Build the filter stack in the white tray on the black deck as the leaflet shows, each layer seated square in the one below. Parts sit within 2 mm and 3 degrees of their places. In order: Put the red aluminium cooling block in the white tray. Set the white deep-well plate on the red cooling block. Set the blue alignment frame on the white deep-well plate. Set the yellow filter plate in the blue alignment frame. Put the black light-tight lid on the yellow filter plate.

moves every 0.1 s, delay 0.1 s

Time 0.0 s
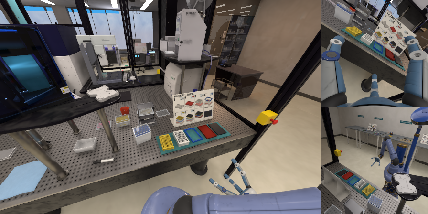C534 R579643313459506591591495542142t500418647i571541647m429541647e582561260

hold
R500497500
R500490500e499490500
R500482500e500482500
R500478500e500478500
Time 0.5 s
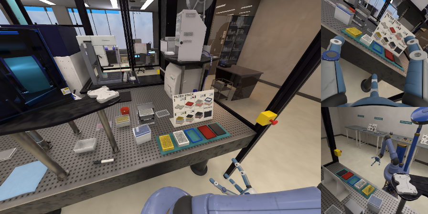C534 R580642313459506591591495542142t500418647i571541647m429541647e581561260

R500478500e499478500
R500481500e501481500
R500488500e504488500
hold
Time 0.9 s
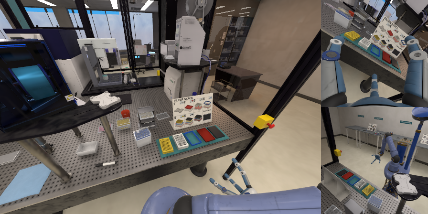C534 R580643313459506591591495542142t500418647i571541647m429541647e582561260

hold
hold
hold
hold
hold
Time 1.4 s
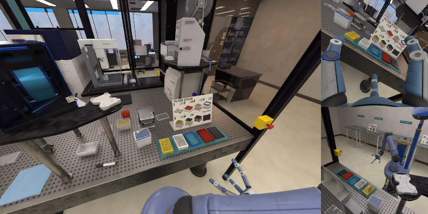C534 R580643313459506591591495542142t500418647i571541647m429541647e582561260

R500501501498498501500
R500503502494496502500
R500505504490494503500
R500507505485492504500
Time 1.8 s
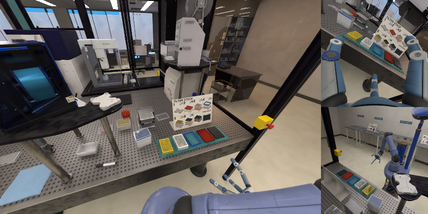C534 R579644313454512588588501547142t500418647i571541647m429541647e581560263

R502509506480491505500
R504509507476491504500
R508508509473491503500
R513506511469493500500e482487524
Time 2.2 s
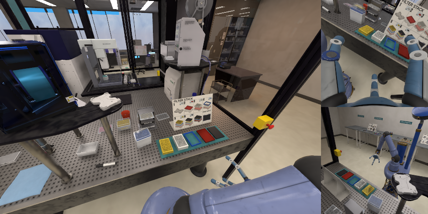C534 R582649316439541568579529554142t500418647i571541647m429541647e577556273

R518504513467497497500e478485523
R523499517466501493500e475485524
R529491524467505489500
R532483530470509485500
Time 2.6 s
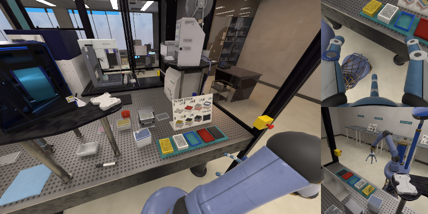C534 R591650322445571544583542537142t500418647i571541647m429541647e567550284

R534474537474514481500
R534463544481518478500
R531452551488521476500
R525443554495522476500
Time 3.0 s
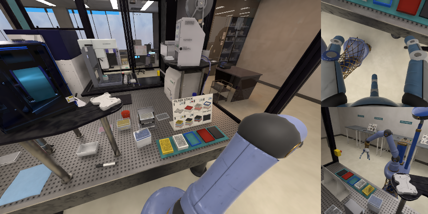C534 R608632343484595527599516499142t500418647i571541647m429541647e552544290

R518434558503523477500
R510427558510522479500
R502424555515521482500
R495423551518519485500
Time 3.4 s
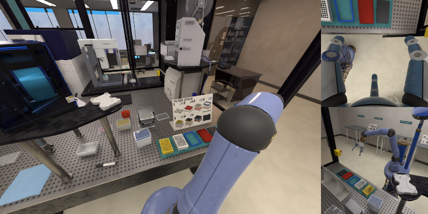C534 R613604365519591537595492470142t500418647i571541647m429541647e540540290

R489426544520516489500
R486431536521513493500
R484438529520511495500
R484448522517508497500
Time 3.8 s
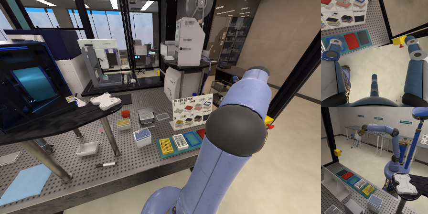C534 R608574382539574554585493449142t500418647i571541647m429541647e532538286

R486459516514505498500
R491472510510503499500
R495485505506502499500
hold
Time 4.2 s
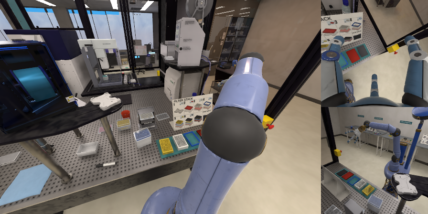C534 R604561387544565562582500443142t500418647i571541647m429541647e530537283

hold
R500500500
hold
hold
B505501498
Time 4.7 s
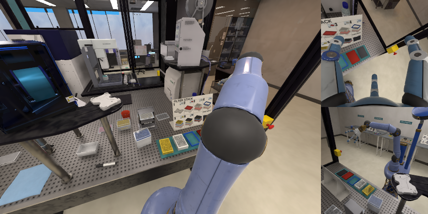C534 R604560387544564563582500443142t500418647i571541647m429541647e530537283

B514502496
B523504494
B530505491
B535506489
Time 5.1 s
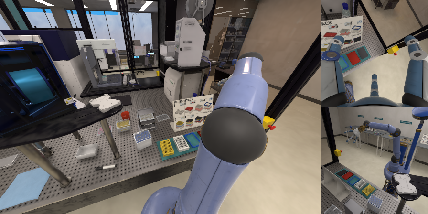C534 R604561387544564563582500443142t500418647i571541647m429541647e529537284

B540506488
B543507488
B543507487
B540506488
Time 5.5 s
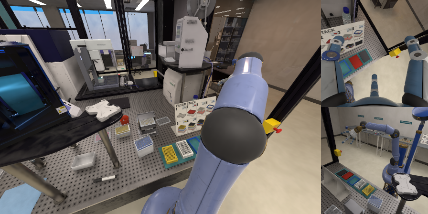C534 R604561387544564563582500443142t500418647i571541647m429541647e530537283

B536506489
B530505491
B522504494
B514502496
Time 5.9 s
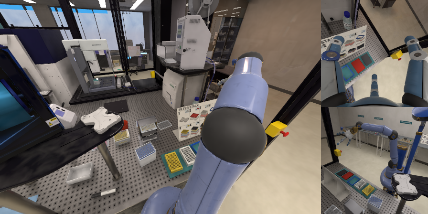C534 R604560387544564563582499443142t500418647i571541647m429541647e530537283

hold
hold
hold
hold
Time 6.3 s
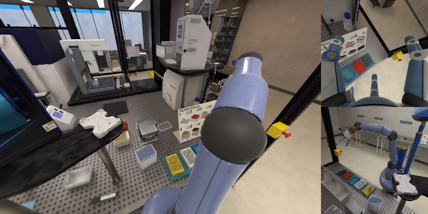C534 R604560387544564563582500443142t500418647i571541647m429541647e530537283

hold
hold
R501510499497496499500t500501500i499500500m501500500
R501521500492492499500t500507500i494497500m506497500
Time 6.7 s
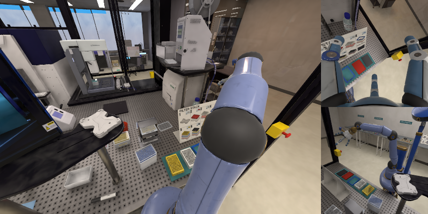C534 R604561387544564563582499443142t500418647i571541647m429541647e530537283

R502534500488487498500t500512500i490494500m510494500
R503544499485483497500t500508502i489493503m511493503
R503551498482480497500t500498500i501500500m499500500
R503557499479478496500t500499499i499499499m501499499
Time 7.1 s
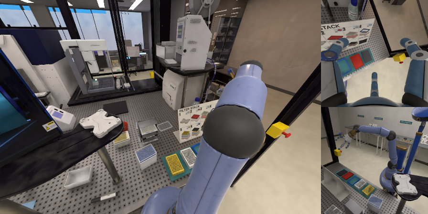C534 R604580386531577556594485468126t500427648i561535648m439535648e534539288

R503560500478477496500i500500498m500500498
R502559500479478496500t500504499
R502559499479477497500t500509502i490495502m510495502
R502559499479477497500t500523502i473484501m527484501
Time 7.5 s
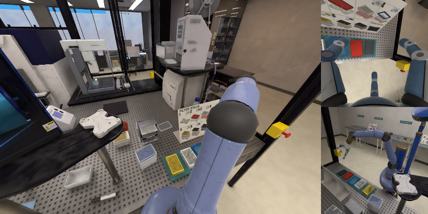C534 R605607386520590538597476508122t500430647i559534647m441534647e541544300

R502560500480476498500t500502501i496498501m504498501
R501560501482474500500t500493498i509505498m491505498
R501559501483473503500
R502559500484473504500
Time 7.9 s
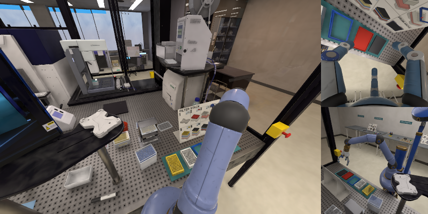C534 R605633385509598516585484550117t500432647i557533648m443533648e551553313

R501560501487475504500
R500559501490480504500e523532522
R500555500494486503500
R500547500497491501500
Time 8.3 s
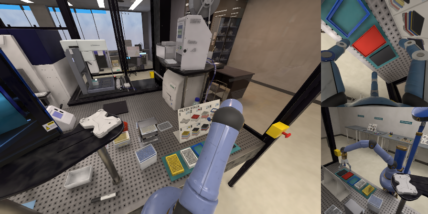C534 R605656385500600502567498574123t500430646i560535647m440535647e560567323

R499538499499495500500
R499529500501497500500
R500519500501498500500
R500511500
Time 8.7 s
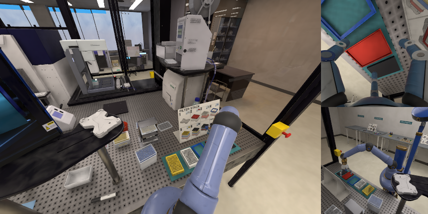C534 R605672385499600501561500579123t500430646i560535647m440535647e563573326

hold
R500501499
hold
R500500500
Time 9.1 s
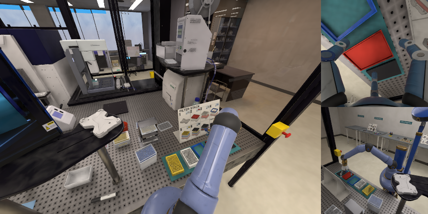C534 R605673385499600501561500579123t500430646i560535647m440535647e563573327

hold
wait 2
R501504501
R502509503
R502513503500499499500
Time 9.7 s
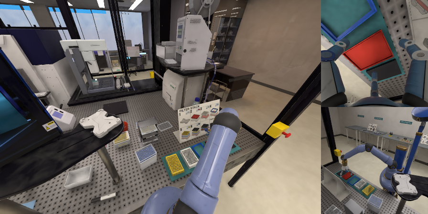C534 R606675386499600501561500579123t500430646i560535647m440535647e564575327

R501516502
R500516500500500500500
R500513500
R500509500
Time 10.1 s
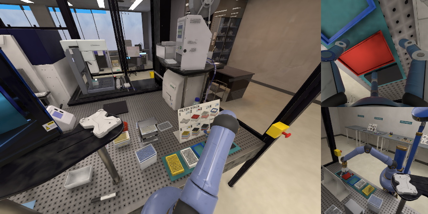C534 R606681386500600501560500580123t500430646i560535647m440535647e565578329

R500506500
hold
hold
Rt500505500i497499500m503499500
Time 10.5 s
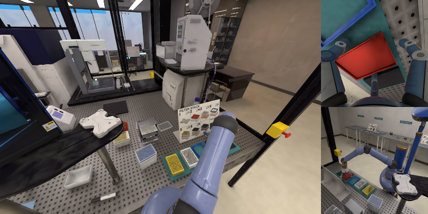C534 R606684386500600501560500580123t500430646i560535647m440535647e565579330

Rt500511500i493496500m507496500
Rt500513500i489494500m511494500
Ri490494500m510494500
Rt500498500i496497500m501499500
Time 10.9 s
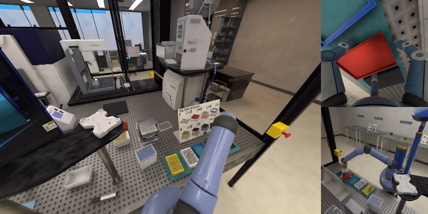C534 R606684386500600501560500580104t500440646i549529647m446532646e565579330

Rt500501501i493496501m510493501
Rt500510501i485491500m520487500
Rt500517500i477487497m527483498
Rt500517500i482490497m524484498
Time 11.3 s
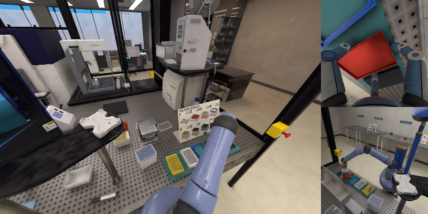C534 R606683386500600501560500580096t500440647i541523647m449532647e565579330

Rt500524497i480489495m528480495
Rt500524498m528479496
Ri481489496
Rt500522499m527477496
R500499500
R500493500t500521498i483489496m525477496
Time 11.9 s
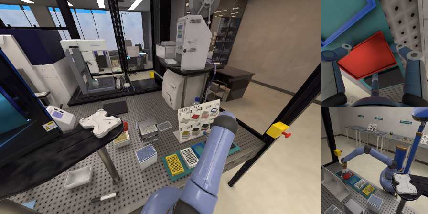C534 R606683386500600501560500580094t500441647i540523647m450532646e565579330

R500485500
R500473499t500520498i484490496m524477496
R499462499
R496454499500499500500t500521499i485491497m523477496
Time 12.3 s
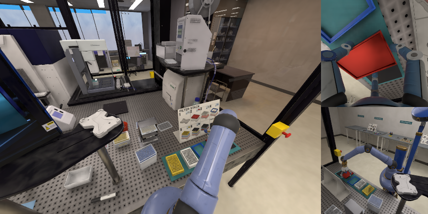C534 R606671386500600501560499580094t500440646i540523646m449531647e563574327

R491449497500498499500t500521499i486491497
R481446492501497499500
R471446488501495499500m523478496
R464448486501494499500i487491497
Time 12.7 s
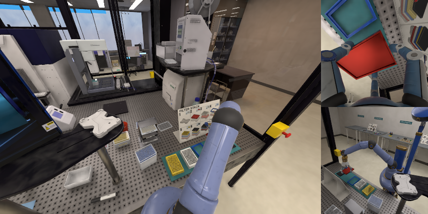C534 R596648382501600504555496583094t500440646i540522646m448530647e555559318

R462450485502494499500
R461451485502494499500m522477496
R461450485502494499500
R461451485501493499500
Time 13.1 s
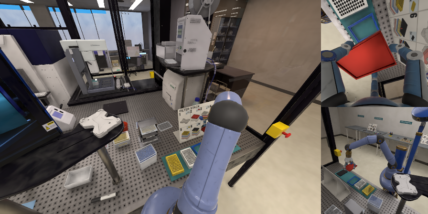C534 R580628376503600509548491588094t500439646i539522646m448530646e542546304

R461450485501493499500t500521499i488490498
R461452485501494499500
R460452486501494500500
R458454486501494500500
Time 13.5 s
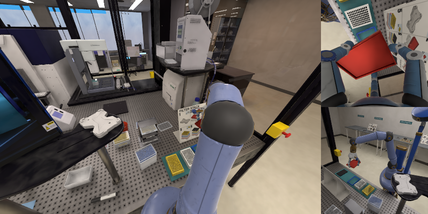C534 R564610370503599512540488591095t500439646i540522646m448529646e531538289

R456457487501494500500
R452459488501494500500i489491498m521477496
R450461488500494500500
R447464489500495500500
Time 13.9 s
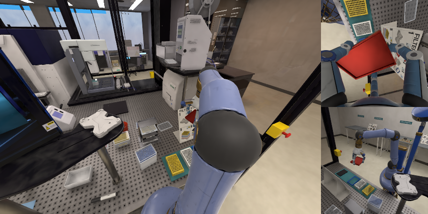C534 R542590364503599515531485594095t500438646i540521646m448529646e524536277

R445467490499495500500
R444469491499495501500
R444470491499495501500i490492498
R444469490499495501500
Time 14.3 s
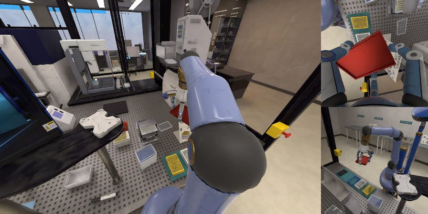C534 R521579361502599515525485596095t500438646i539521646m448529646e521536273

R444469490499495501500
R444470491500495501500i491491498
R444471491500495501500
R443474488498495502500
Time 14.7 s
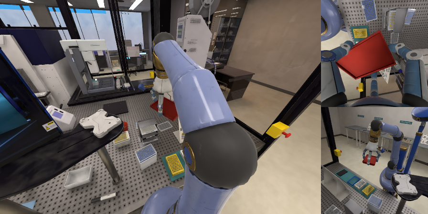C534 R497566356501599515518485597095t500438646i540521646m448529646e519536276

R442479485497495502500
R441485482497495503500
R442490480496495504500
R449493480496495504500
